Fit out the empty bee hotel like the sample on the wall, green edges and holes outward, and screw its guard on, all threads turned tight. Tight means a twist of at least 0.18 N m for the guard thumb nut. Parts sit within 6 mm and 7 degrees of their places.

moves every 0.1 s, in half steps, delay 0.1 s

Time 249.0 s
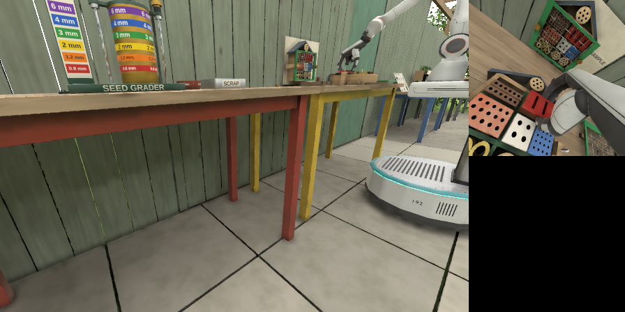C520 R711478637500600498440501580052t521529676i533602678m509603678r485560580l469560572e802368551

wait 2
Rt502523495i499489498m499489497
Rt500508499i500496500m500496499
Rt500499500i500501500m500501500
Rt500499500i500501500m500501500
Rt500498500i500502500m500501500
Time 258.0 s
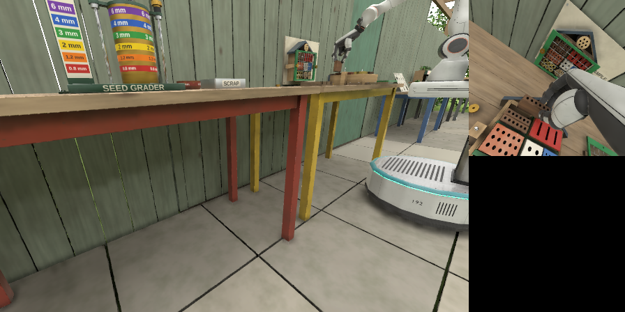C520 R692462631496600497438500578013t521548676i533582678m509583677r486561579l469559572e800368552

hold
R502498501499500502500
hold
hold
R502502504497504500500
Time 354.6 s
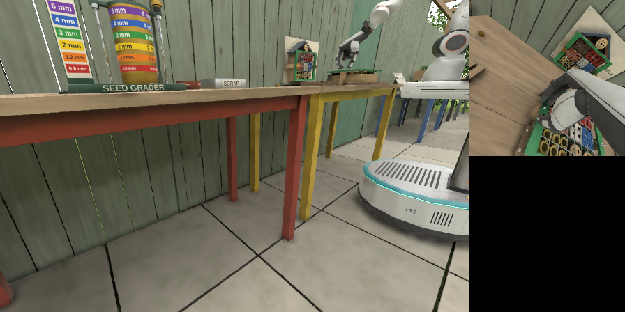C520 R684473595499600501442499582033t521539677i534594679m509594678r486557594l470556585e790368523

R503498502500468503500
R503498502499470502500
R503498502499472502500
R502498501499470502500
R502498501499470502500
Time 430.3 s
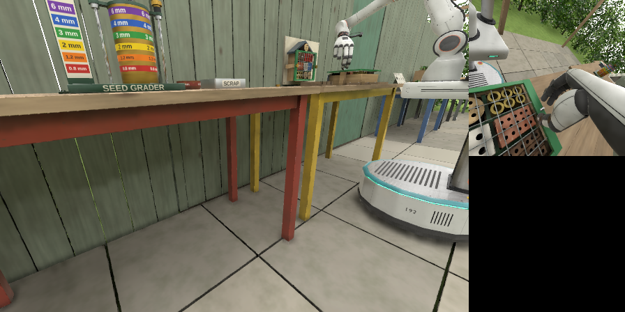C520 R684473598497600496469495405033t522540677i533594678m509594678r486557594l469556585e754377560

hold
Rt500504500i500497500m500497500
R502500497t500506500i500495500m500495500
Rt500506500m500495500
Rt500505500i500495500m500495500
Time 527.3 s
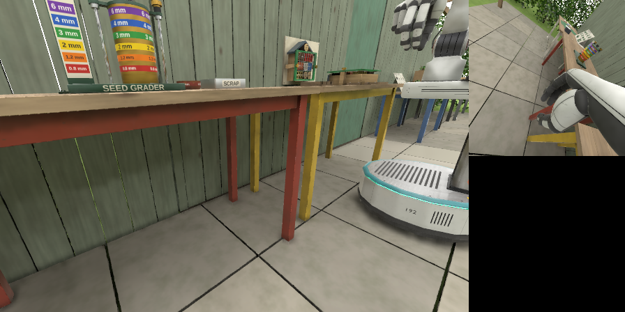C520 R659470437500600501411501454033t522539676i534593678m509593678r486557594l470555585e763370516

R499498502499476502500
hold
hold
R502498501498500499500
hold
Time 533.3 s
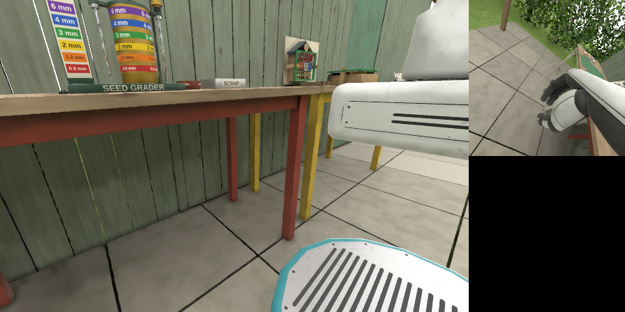C520 R469470234500600500419500441033t522539676i534593678m509593678r486557594l470555585e572370315

B500503500
B499506500
B499511500
B499515500
B499520500
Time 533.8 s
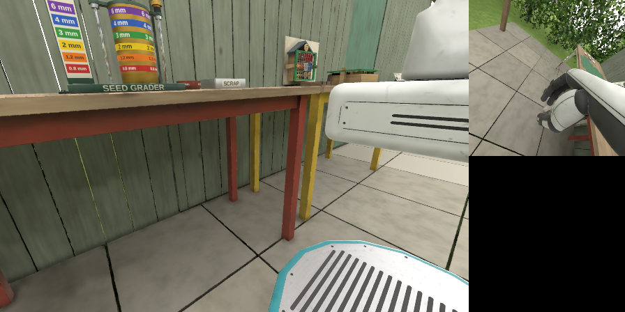C520 R467470231500600500419500441033t522539676i534593678m509593678r486557594l470555585e570370313

B498524500
B498528500
B497532501
B497536501
B497540500
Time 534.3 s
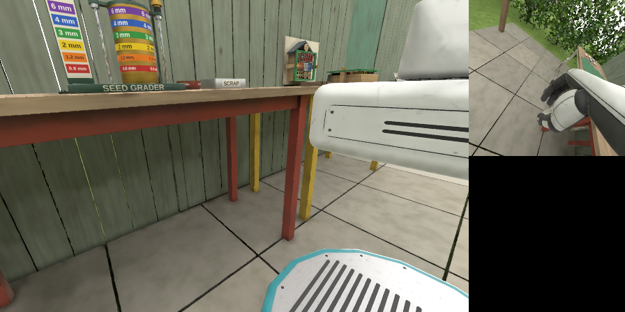C520 R457470220500600500419500441033t522539676i534593678m509593678r486557594l470555585e560370303

B497543500
B496547500
B496550500
B496554500
B496557500
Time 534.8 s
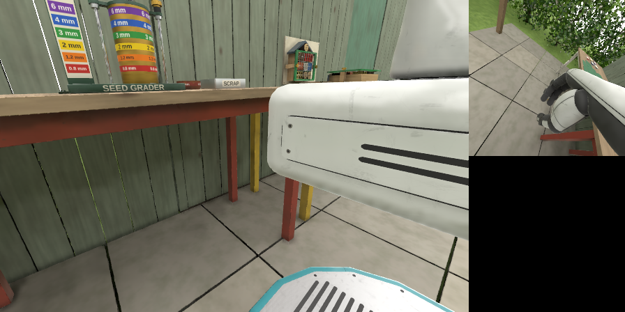C520 R440470202500600500419500441033t522539676i534593678m509593678r486557594l470555585e544370285

B495559500
B495562500
B495565500
B495567501
B495569501
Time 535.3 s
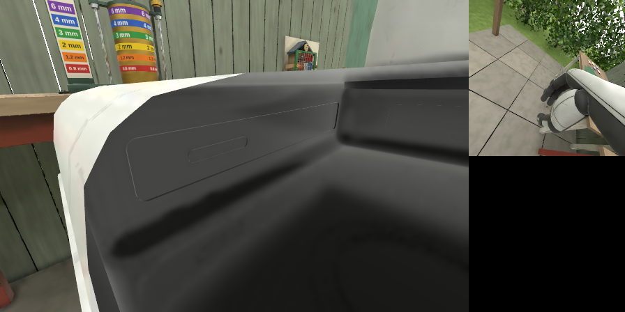C520 R419470179500600500419500441033t522539676i534593678m509593678r486557594l470555585e521370260

B495570500
B495571500
B494573500
B494575500
B494576500
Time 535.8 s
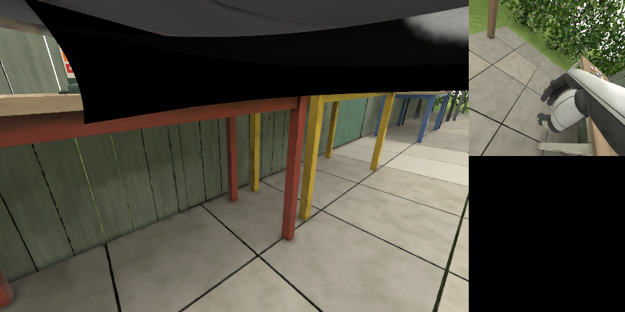C520 R393470151500600500420500441033t522539676i534593678m509593678r486557594l470555585e495370232

B494574501
B494576500
B495574500
B495574500
B494574501
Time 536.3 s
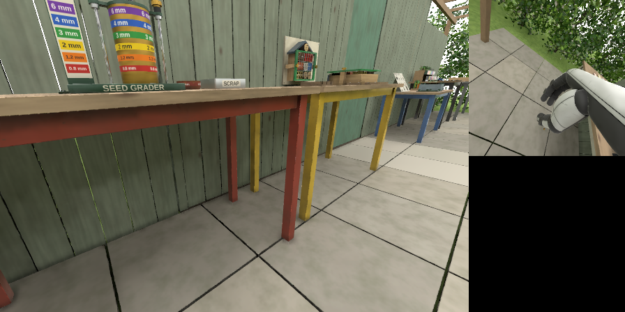C520 R362470117500600500420500441033t522539676i534593678m509593678r486557594l470555585e467370202

B494573500
B494571500
B495571500
B495569501
B495567500
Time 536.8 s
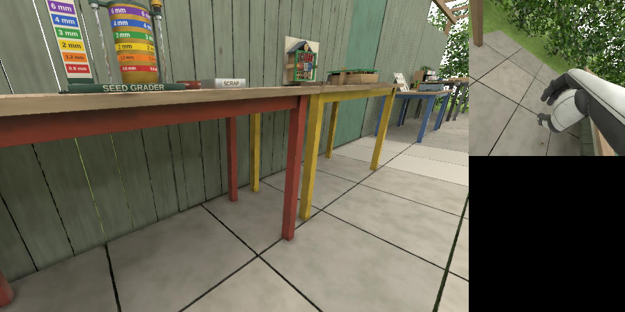C520 R336470088500600500420500440033t522539676i534593678m509593678r486557594l470555585e440370172

B495566500
B495563500
B495559501
B496557500
B496555500
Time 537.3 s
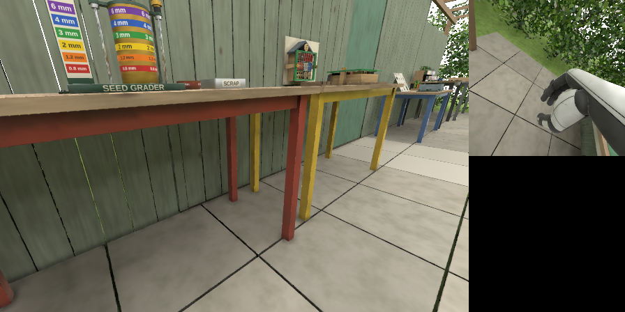C520 R313470063500600500420500440033t522539676i534593678m509593678r486557594l470555585e417370147

B496550500
B496547500
B497543500
B497540500
B497537500
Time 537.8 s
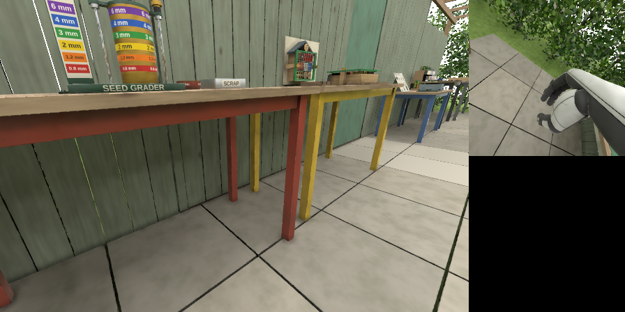C520 R295470043500600500420500440033t522539676i534593678m509593678r486557594l470555585e398370127

B497533500
B498528501
B498524500
B499520500
B499516500
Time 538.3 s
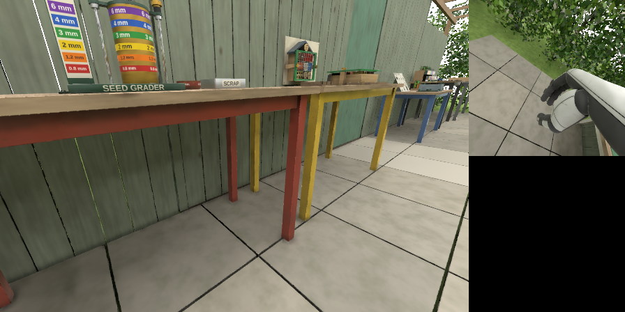C520 R284470032500600500420500440033t522539676i534593678m509593678r486557594l470555585e387370114

B499512500
B499507500
hold
hold
hold
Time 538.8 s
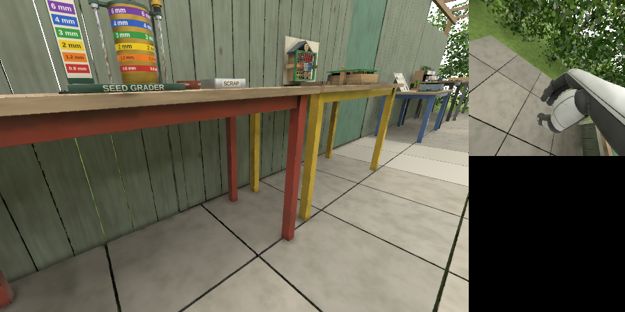C520 R281470028500600500420500440033t522539676i534593678m509593678r486557594l470555585e383370110

hold
hold
R502500501
R502504501e498508499
R500512503e498516499
R500520503e498522499
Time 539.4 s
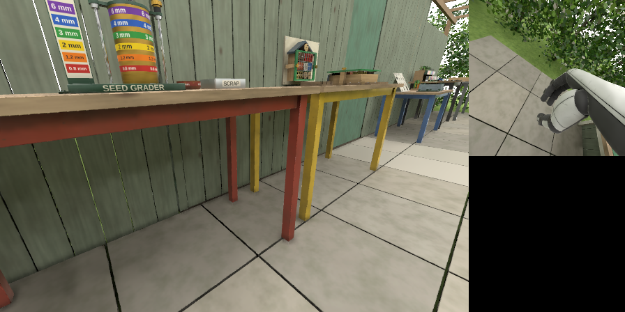C520 R281471028500600500420500440033t522539676i534593678m509593678r486557594l470555585e383371110

R502526501e498528499
R502534501e498536499
R502538501e498540499
R500542503e497542498
R500550503e495544497
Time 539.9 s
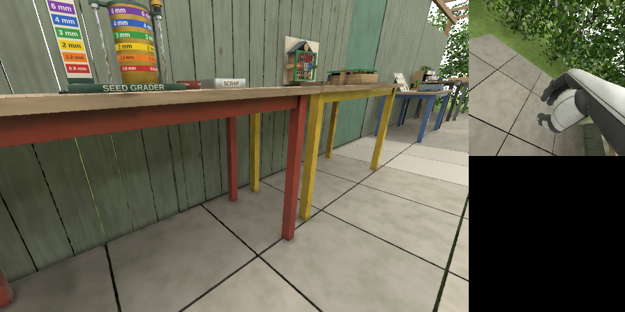C520 R281480028500600500420500440033t522539676i534593678m509593678r486557594l470555585e383379110

R500548503e497544498
R502544501e498542499
R502538501e498540499
R502536501e498540499
R502536501e500540500
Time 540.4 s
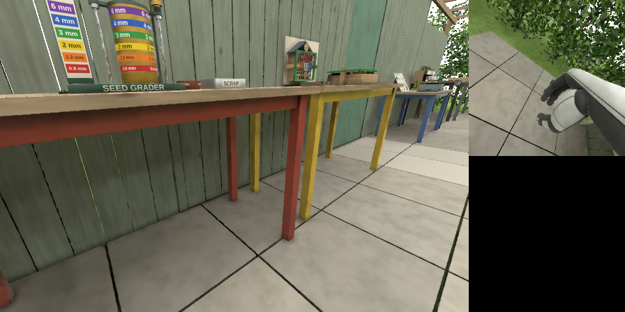C520 R281493028500600500420500440033t522539676i534593678m509593678r486557594l470555585e383391110

R502540501e498542499
R502542501e498542499
R500538503e498542499
R500540503e498542499
R502538501e498542499
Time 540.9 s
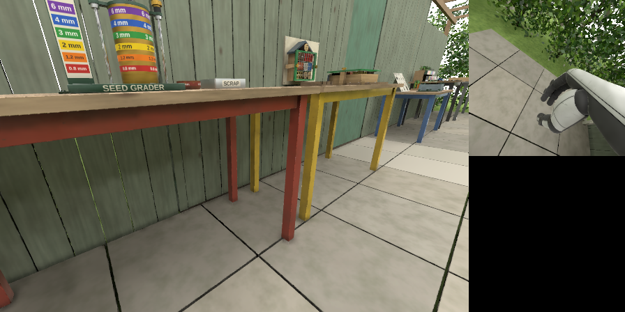C520 R281504028500600500420500440033t522539676i534593678m509593678r486557594l470555585e383402110

R502538501e498542499
R502540501e498542499
R499540502e498542499
R502540501e498542499
R502536501e500540500
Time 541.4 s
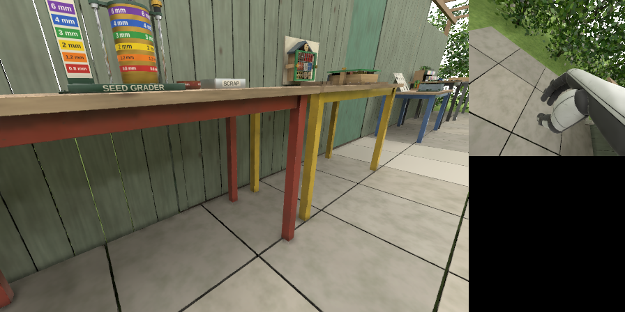C520 R281516028500600500420500440033t522539676i534593678m509593678r486557594l470555585e382413110

R502536501e500540500
R499542502e498542499
R500540503e498542499
R502536501e500540500
R502538501e498540499
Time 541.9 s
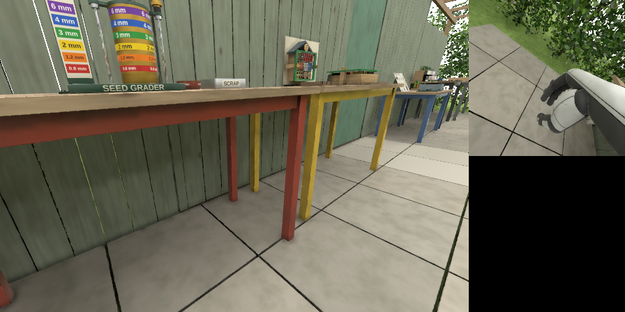C520 R281527028500600500420500440033t522539676i534593678m509593678r486557594l470555585e383424110

R500540500e498540499
R502538501e498542499
R502538501e500542500
R502538501e498542499
R499540502e498542499
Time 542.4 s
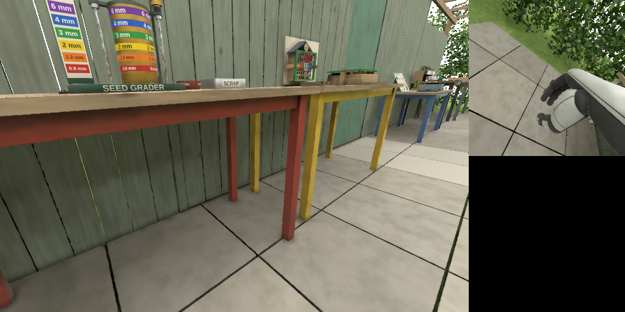C520 R281538028500600500420500440033t522539676i534593678m509593678r486557594l470555585e383435110

R499540502e498542499
R502542501e498542499
R502538501e500542500
R502540501e500542500
R499540502e498542499
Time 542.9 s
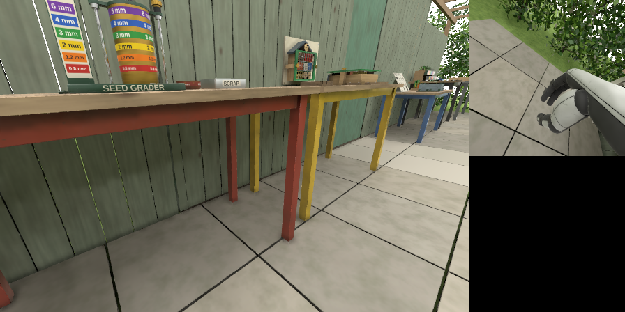C520 R281549028500600500420500440033t522539676i534593678m509593678r486557594l470555585e383447110

R500540500e498542499
R502538501e500542500
R502536501e500542500
R502530501e502540501
R500524500e502536501
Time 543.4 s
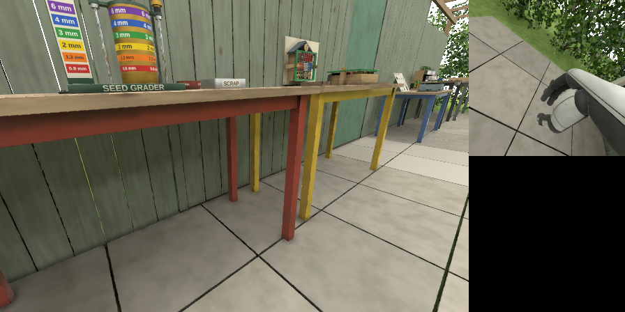C520 R281560028500600500420500440033t522539676i534593678m509593678r486557594l470555585e383458110

R500516500e500524500
R499510502e498512499
hold
hold
R502500501
hold
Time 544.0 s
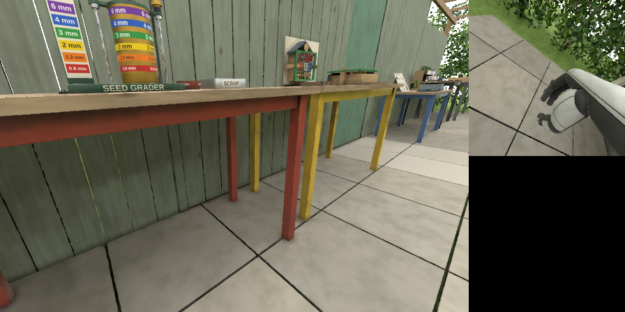C520 R281563028500600500420500440033t522539676i534593678m509593678r486557594l470555585e383463110

hold
R495514518500510500500t499496500i500505500m500504500
R485532538500520500500t499492500i500509500m500509500
R478548555500530500500
R475554563500536500500
R474558568499538502500
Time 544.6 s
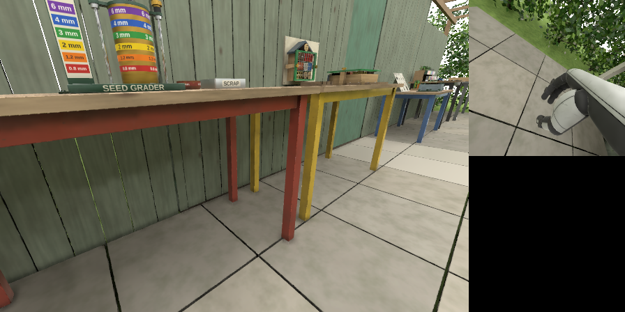C520 R278569035500600500412500452047t521533676i534601678m509601678r486557594l470555585e382464110

R473560569500538503500
R473560569502538501500
R472558568502538501500
R472560571502540501500
R471560572502540501500
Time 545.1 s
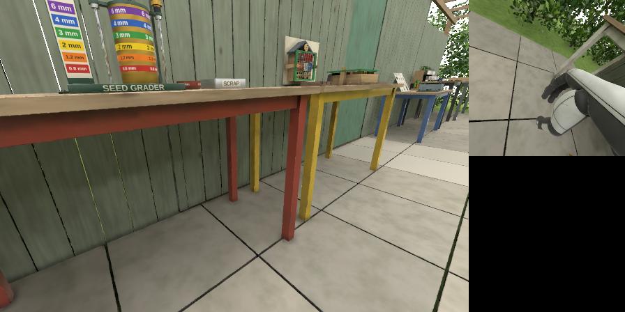C520 R271586054501600499401501486049t521532676i534602678m509602678r486557594l470555585e377465109

R472562574502538501500
R473564576502538501500
R475564578502540501500
R474562582503540502500
R477562584502536504500
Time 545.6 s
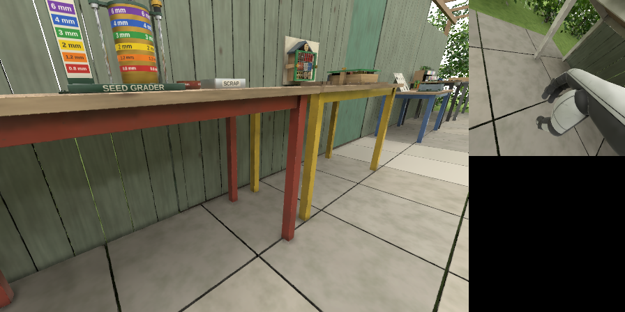C520 R264603074501600499402501522049t521532676i534602678m509602678r486557594l470555585e366469106

R479562585500534503500
R482562585502534501500
R482560585502532501500
R484558584502530501500
R486556586502528501500
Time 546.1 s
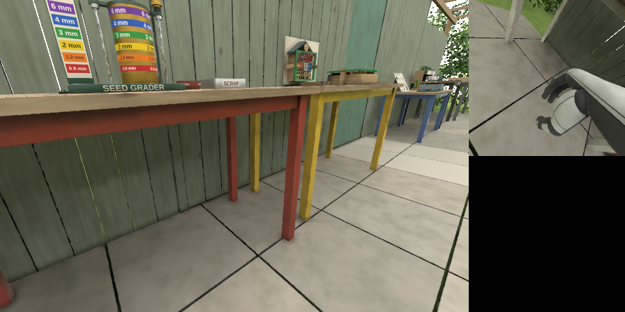C520 R258620096501600499414501551049t521532676i534602678m509602678r486557594l470555585e353477106

R489556585503526502500
R492554585503524502500
R492554587502524501500
R492550585502522501500
R495550587502522501500
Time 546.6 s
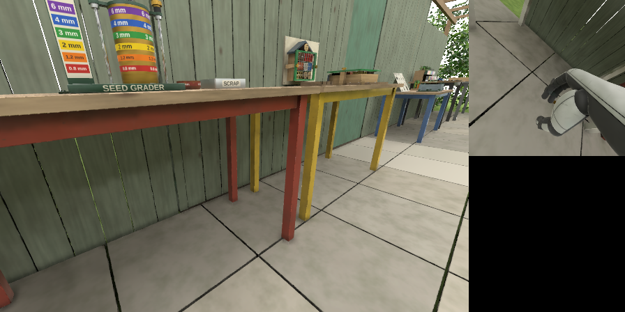C520 R255635119501600499428501570049t521531676i534602678m509602678r486557594l470555585e340485111

R497548581502520501500
R498548582502518501500
R498546582503516502500
R500544583503514502500
R500544583502514501500
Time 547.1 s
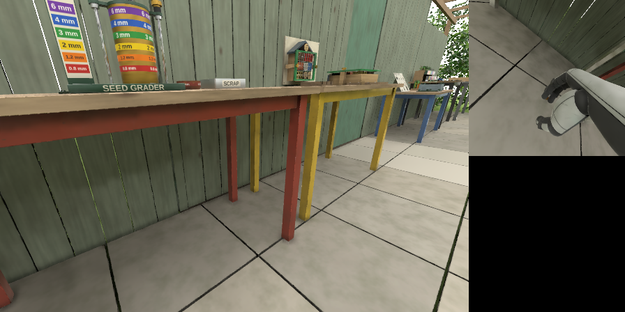C520 R255649141501600499442501581049t521531676i534602678m509602678r486557594l470555585e330495120

R501544582502514501500
R501542582502512501500
R503542583502512501500
R503542583502514501500
R502542580502514501500
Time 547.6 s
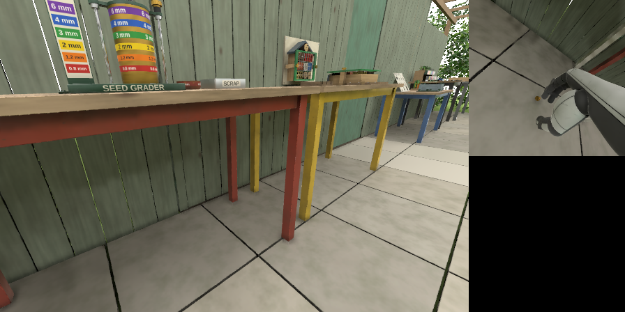C520 R255660161501600499451501587049t521531676i534602678m509602678r486557594l470555585e324506132

R502538577503512502500
R503532566503510502500
R501524550502508501500
R500512527
R500502510
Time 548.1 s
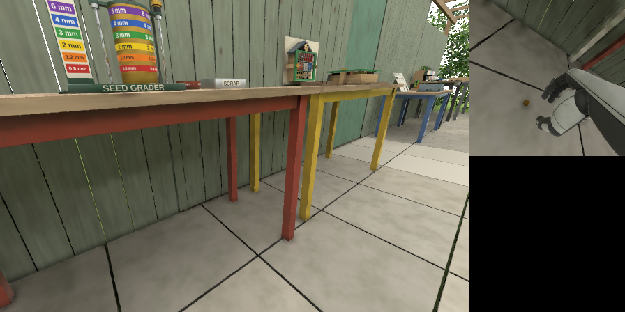C520 R256671182501600499461501592049t521531676i534602678m509602678r486557594l470555585e321516142

hold
hold
hold
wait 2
R500498497
hold
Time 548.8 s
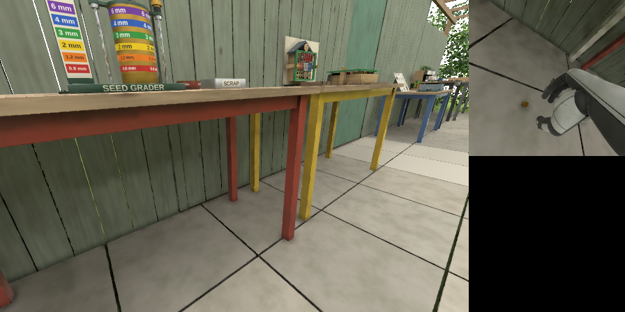C520 R256672183500600500462500592049t521531676i534602678m509602678r486557594l470555585e321517143

hold
hold
R490518503500492500500
R482542505500486500500
R478556507499482502500
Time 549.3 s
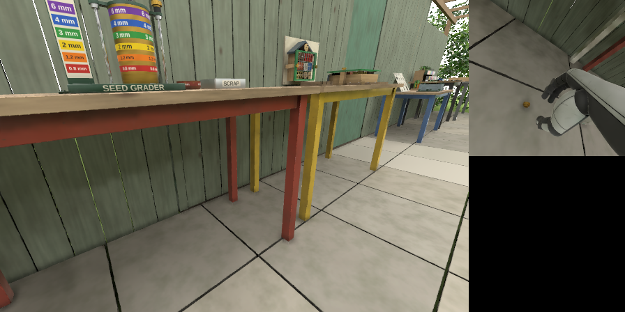C520 R254675183501600500458500591049t521531676i534602678m509602678r486557594l470555585e320518143

R474558506499480502500
R477552505499482502500
R480540503500486503500
R488520504500492503500
hold
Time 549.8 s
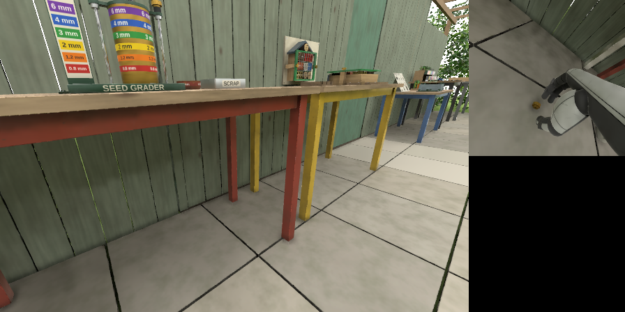C520 R248689184501600499445501583049t521531676i534602678m509602678r486557594l470555585e317532147

hold
hold
R500512500
R500524500
R503528500
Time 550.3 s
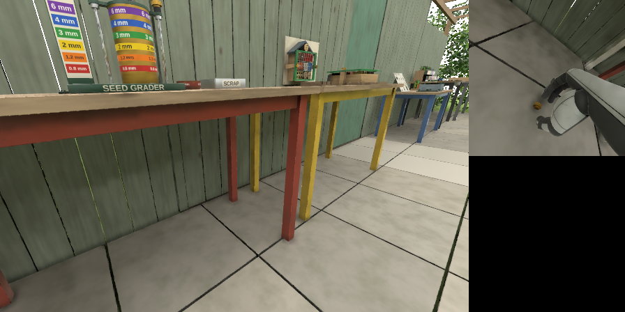C520 R248691185500600499444501583049t521531676i534602678m509602678r486557594l470555585e317534147

R501520498
R502514497
R502506494
R505500493
R506498495
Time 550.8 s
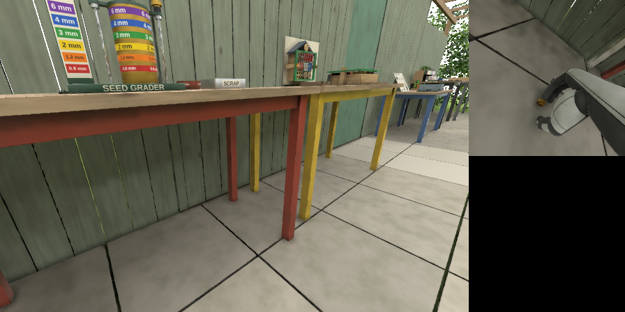C520 R249695184500600499444501583049t521531676i534602678m509602678r486557594l470555585e316538147

R503496495
R505498493
R505498493
R505498496
R503498495
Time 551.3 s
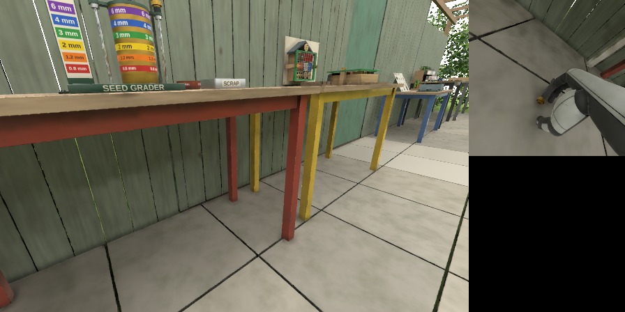C520 R250695182500600499444501583049t521531676i534602678m509602678r486557594l470555585e316538146

R503498495
hold
hold
hold
R501498498
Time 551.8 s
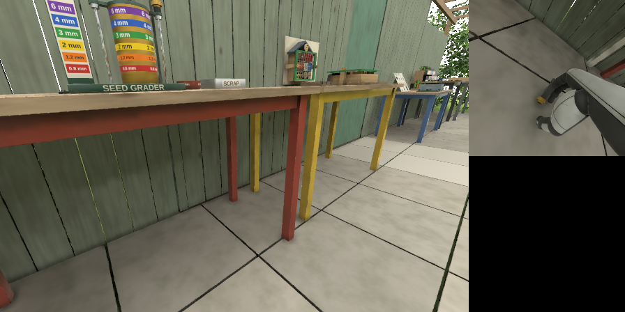C520 R250695182500600499444501583049t521531676i534602678m509602678r486557594l470555585e316537146

R501498496
R502496494
R503496495
R503496495
R503498495
